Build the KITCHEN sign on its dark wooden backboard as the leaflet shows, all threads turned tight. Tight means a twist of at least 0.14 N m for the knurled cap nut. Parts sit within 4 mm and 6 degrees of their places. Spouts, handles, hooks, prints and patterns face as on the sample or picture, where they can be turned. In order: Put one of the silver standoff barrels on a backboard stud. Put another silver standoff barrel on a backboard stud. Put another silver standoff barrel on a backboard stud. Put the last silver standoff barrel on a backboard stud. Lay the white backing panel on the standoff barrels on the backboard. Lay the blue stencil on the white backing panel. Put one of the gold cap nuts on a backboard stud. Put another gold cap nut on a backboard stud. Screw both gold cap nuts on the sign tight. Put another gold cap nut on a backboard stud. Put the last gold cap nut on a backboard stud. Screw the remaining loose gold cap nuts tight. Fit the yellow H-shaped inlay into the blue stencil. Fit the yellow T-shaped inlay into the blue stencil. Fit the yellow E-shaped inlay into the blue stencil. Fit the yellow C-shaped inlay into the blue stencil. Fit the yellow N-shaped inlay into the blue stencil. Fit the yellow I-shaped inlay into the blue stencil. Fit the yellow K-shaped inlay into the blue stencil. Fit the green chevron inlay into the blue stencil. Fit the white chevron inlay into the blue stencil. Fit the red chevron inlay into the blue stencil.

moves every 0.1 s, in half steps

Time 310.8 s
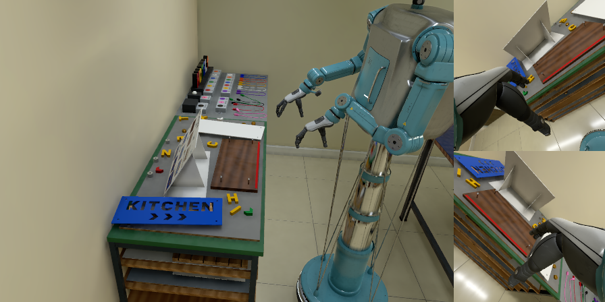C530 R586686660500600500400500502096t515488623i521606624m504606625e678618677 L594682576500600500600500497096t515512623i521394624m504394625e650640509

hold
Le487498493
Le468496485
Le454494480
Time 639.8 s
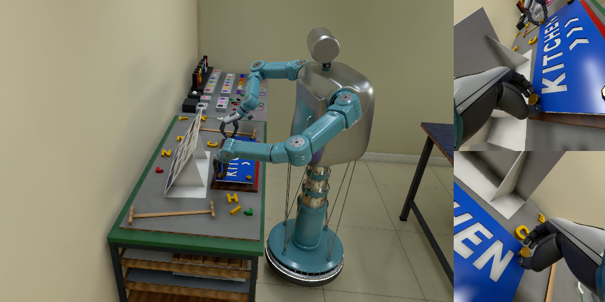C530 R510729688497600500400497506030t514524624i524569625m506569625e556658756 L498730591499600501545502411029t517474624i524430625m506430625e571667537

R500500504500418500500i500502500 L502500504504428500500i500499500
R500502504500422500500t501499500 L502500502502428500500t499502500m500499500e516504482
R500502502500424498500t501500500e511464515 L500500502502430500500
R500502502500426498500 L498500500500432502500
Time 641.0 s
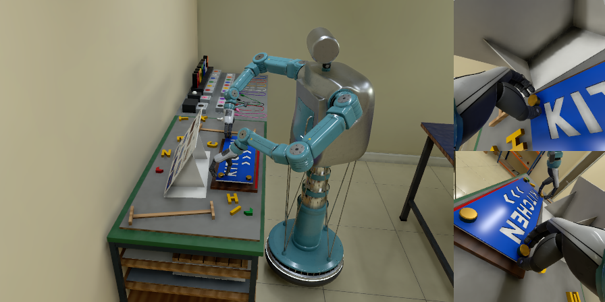C530 R510730689500600498483498401036t515521624i524572625m506572625e557650759 L499730592496600500597503522035t516478624i524428625m506428625e573676541

R502500498500414500500 L500500500498422500500
R500500498500398500500 L500502500498410500500e463518582
R498500500500390500500 L498502502500402500500
R498500500500390500500 L498500500500404500500
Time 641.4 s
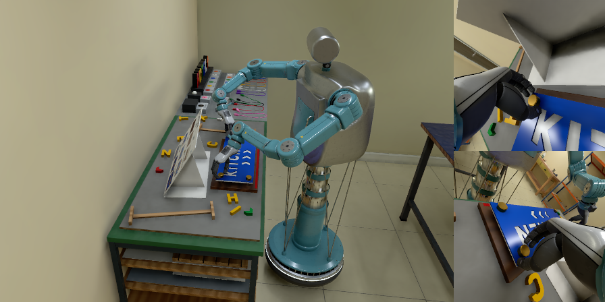C530 R511729688501600497540497409036t515521624i524572625m506572625e547656747 L499730591497600498573504569035t516478624i524428625m506428625e566680557

R500500500500390500500e439506409 L502500500498418498500
R500500500502392500500 L502500500498438498500
R498500500502408502500 L500500500498466500500
R498500500502430502500e473490444
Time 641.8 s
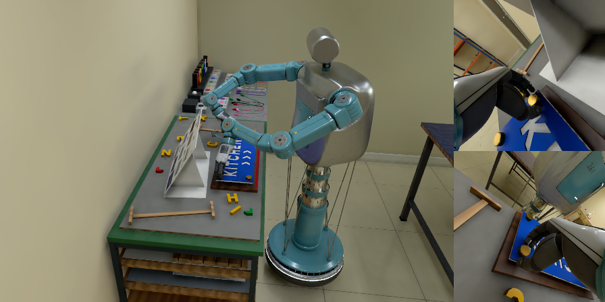C530 R511729688503600498595496469036t515521624i524572625m506572625e537657730 L499730591499600496526504597035t516478624i524428625m506428625e562680571

R500500502502462502500
R500500500502486502500
hold
hold
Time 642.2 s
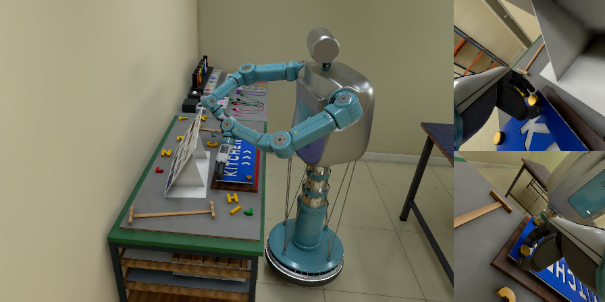C530 R510729688503600499599497486036t515521624i524572625m506572625e535656727 L499730591499600496526504597035t516478624i524428625m506428625e562680571

hold
R500500500502506500500t500505500i500496500m500495500 L500500500502504500500t499495500i500504500m500504500
R500500502502514498500t500511500i500490500m500489500 L500500500502512500500t499490500i500510500m500510500
R500500502500532500500t500511500i500490500 L502500500500530500500t500490500i500511500m500510500e507498465
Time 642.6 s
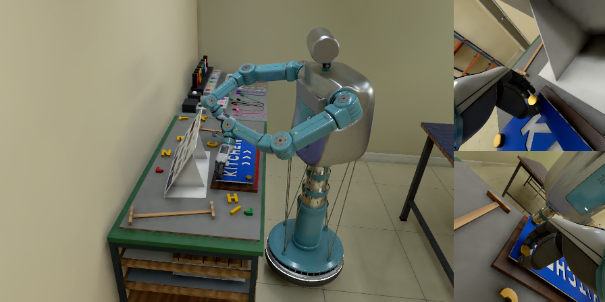C530 R511729688504600500598496479023t515528624i524566625m507566625e536656727 L499730592499600497532503595023t515472624i524434625m506434625e562680570

R500500500500552500500t500504499i500499500m500499499 L500500500500548500500t500498500i499500500m501500500
R498500502500578500500t501506498i499499499m500498498 L500500498500570500500t501495498i499499499m500499499
R498502502500598500500t501512496i499496498m499496497e544494580 L500502500502588500500t501488496i499501499m500502498
R500500502498608500500t501512496i499494498m499494498 L502500498500598500500t501486496i499504499m500504498
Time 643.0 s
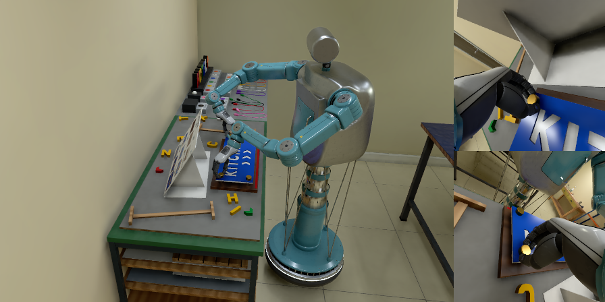C530 R511730689503600499570497428021t515531624i524566625m506566624e541656739 L499730592497600498576503565021t516470624i524434625m506434624e567680556

R500498500498610502500t501512497i499492498m500493498 L500498496500600500500t501486496i499506499m500506498e536476408
R500498500500610500500 L500500496500600500500m500507498
R500498500500608500500e561476569 L498500496502596500500
R498500500498590500500t501513496 L498498498502582500500
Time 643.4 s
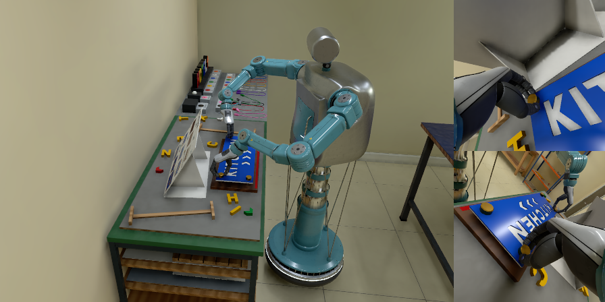C530 R511730689501600498499498400020t515530624i524565625m507565625e554653755 L499730591497600500600503501020t516470624i523435625m506435624e574675539

R498500498498572502500e531474531 L498498498502566500500t500487496
R498500500500562500500 L498500498500556500500
R498500500498558500500 L498500498500552500500
R498500498498554500500 L498500500500550500500t499491498i500504499m500504499e493464489
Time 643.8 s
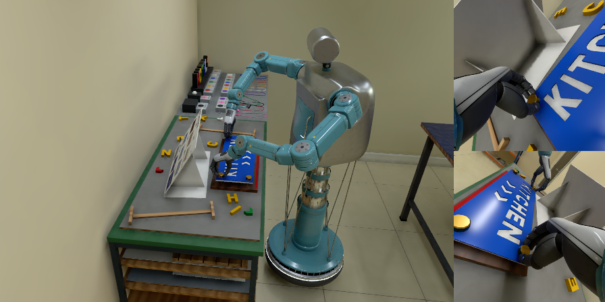C530 R511730689499600497457497410020t516530624i524565625m507564624e559648761 L499730591497600501592503461020t516470624i523435625m506435625e576670533

R500500498500552500500e515504511 L498500500502548500500m500505499
R498500498500552500500 L498500498502546500500i500503499m500504499
R498500498500554500500 L498500498500546500500
R498500498500562500500 L498500498498554500500t500488497i499503499m500505498
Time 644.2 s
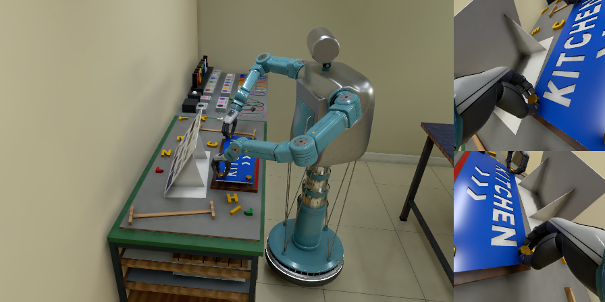C530 R511730688499600498426498432020t515529624i524564625m507564624e562650763 L499730591498600502574503432020t516470624i524435625m507435625e574665533

R498500498500572500500 L498500500500564500500t500487496i499504499
R496500498500580502500 L498500500500572500500t500487496i499505499m499506498
R496500498500590502500e469534469 L498500500500582498500
R496500498500600502500 L498500500500588498500
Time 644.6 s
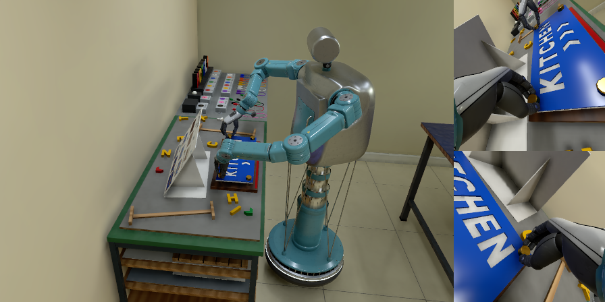C530 R511730688497600499401497485020t515529624i524564625m507564624e560657760 L499730591499600502529502404020t516470624i524435625m506435625e569667540

R494500499500608500500 L498500502502580500500
R496500500502608500500t502515496i499496499m499496499e439546423 L498500502502562500500
R496498500502592500500 L498500504500536500500
R496498500502570500500 L500500504
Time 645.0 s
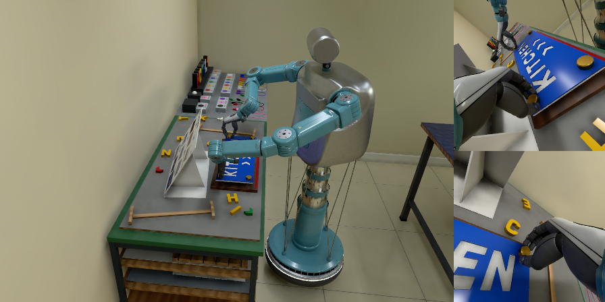C530 R511730688497600500414498552020t514529624i523564625m506564625e549666746 L499730591500600504492504400020t517470624i524435625m506435625e561667554

R498500500502540500500
hold
R496500502502504500500
hold
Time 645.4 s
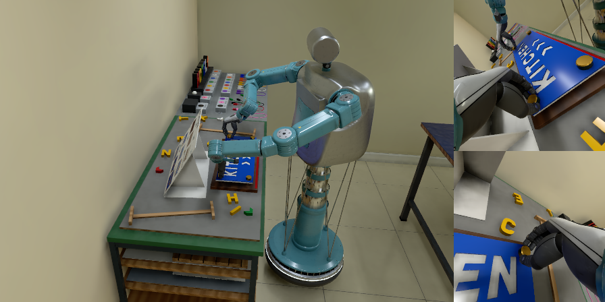C530 R511730688497600501421497561020t514529624i523564625m506564625e547668742 L499730591500600504492503400020t517470624i524435625m506435625e561667554

hold
R500500500500500500500
hold
Lt498487496
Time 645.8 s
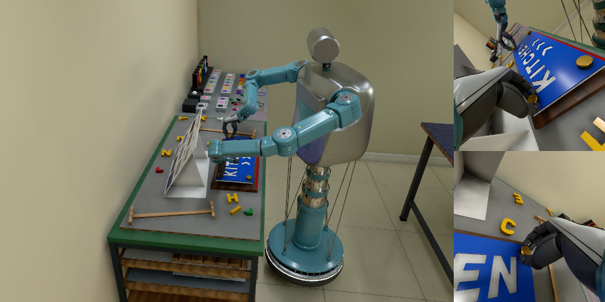C530 R511730688496600501421497562020t514530624i523564625m506564625e547668742 L499730591500600503492503400020t517470624i524435625m506435625e561667554

hold
R500500500500500500500t504514496i499494498
hold
hold
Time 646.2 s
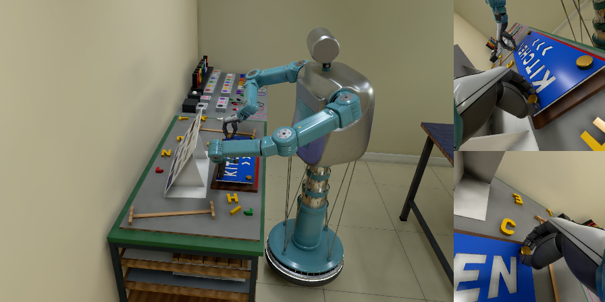C530 R511730688496600500421497562020t514530624i523565625m506565625e548668742 L499730591500600503492503400020t516470624i524435625m506435625e561667554

hold
R496500500502496498500t502510498i500496499m500496499 L500500502500496498500t499491498i500504499m500504499
R494500503504488498500t501503500i500499500m500499500 L500500502500488498500t500497500i500501500m500501500
R496500502504468498500t500499500i500501500m500501500 L500500502500472500500t500501500i500499500m500499500
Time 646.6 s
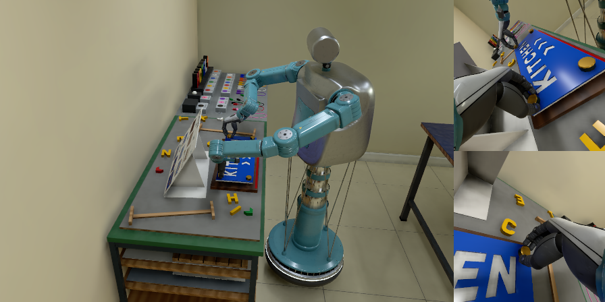C530 R511730688496600501417496556022t514528624i523564625m505564625e548668743 L499730591500600503498503400021t516471624i524435625m506435625e561667553

R496500502502448498500i500502500m500502500 L500500502498452500500t500501500i500498500m500499500
R498500502502424498500t500499499i500503500m500503500 L500500502500430498500t500501500i500498500m500498500
R500502504502406500500t500499499i500503500m500503500e549456570 L500502500500416498500t500502500i500497500m500497500e547490425
R501502506502406500500t500496499i500505500m500505500 L502502500500416500500t500505500i500495500m500495500
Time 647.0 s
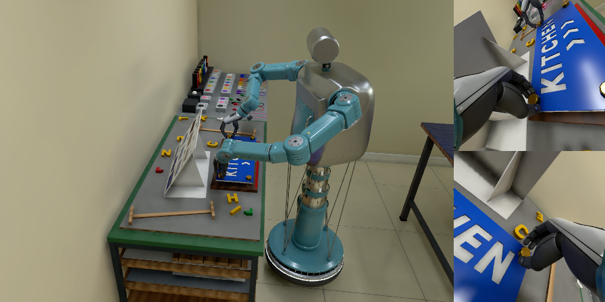C530 R511730688496600500400496504028t515525624i523568625m506568625e555662754 L499730591499600501548502412026t516473624i524432625m506432625e570667539

R501500506500416500500t500496500m500505500 L504500502502424502500t500505500
R500500504500422498500m501503500 L502498504502430502500t499504500m500497500e522490474
R500502502500422498500 L500500502502432500500
R500502502500422500500e511464515 L500500502502430500500
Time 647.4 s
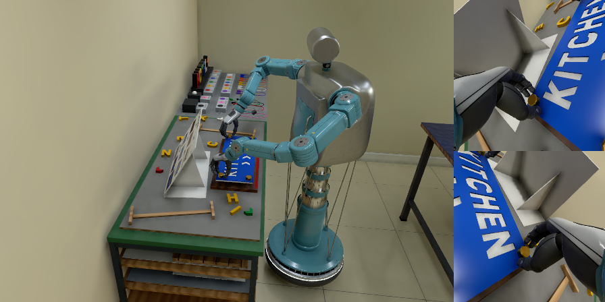C530 R511730688498600498414497449035t514521624i523571625m506571625e562654762 L499730591498600501584503446034t515478624i524429625m506428625e574665533

R500502502500426500500t501500500 L500500500500432500500
R498498500500436500500 L498498500500440500500
R498498500498446500500 L496498500500450502500m501500500
R498500500500450500500 L498500500500454502500
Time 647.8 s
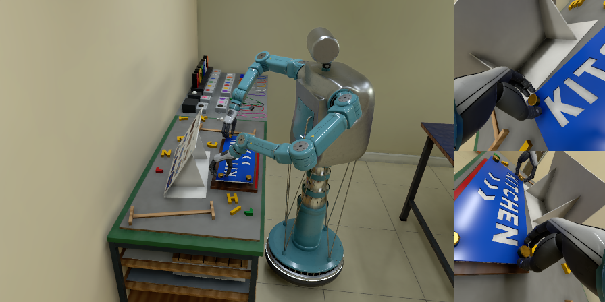C530 R511730689499600497444497417035t515521624i523571625m507571625e561648762 L499730591497600501599503484035t515478624i524428625m506428625e575669534

R498500500500452500500 L500500500500454500500
R498500500500446500500e489520489 L500500500500450500500
R500500500500438500500e491538489 L500500500500446500500
R502500500500432500500e486544483 L500500502500440500500
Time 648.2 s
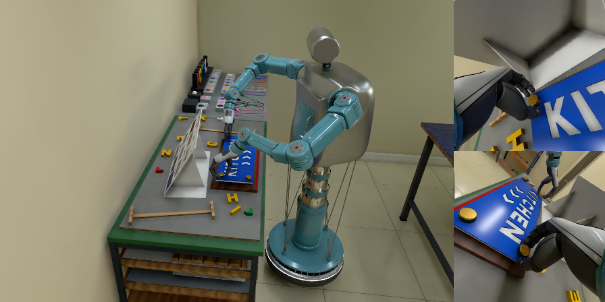C530 R510730689500600497482497402035t515521624i523571625m507571625e558650760 L499730591497600500598503521035t515478624i524428625m507428625e573674539

R502500498500422500500 L498502502500432500500
R500500498500408500500 L498500500500418500500e466516571
R500500498500396500500 L500500500498406498500
R500500498500390500500 L500500500498400500500
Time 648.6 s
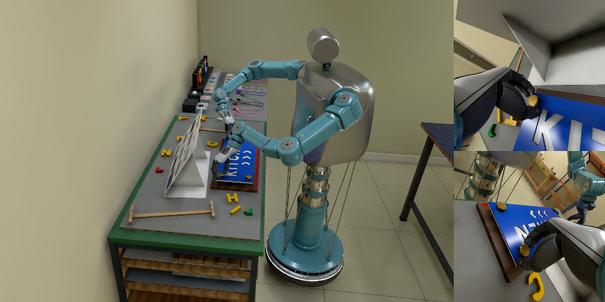C530 R511730688502600497547497412035t515521624i523571625m507571625e550656750 L499730591498600498568503574035t515478624i524428625m507428625e566678553

R500502500500388500500 L500502502500408500500
R500500500502388500500e441504407 L500500500500426500500
R500500500502398500500 L502500500498450498500
R498500500502418502500e466488435 L502500500498476498500
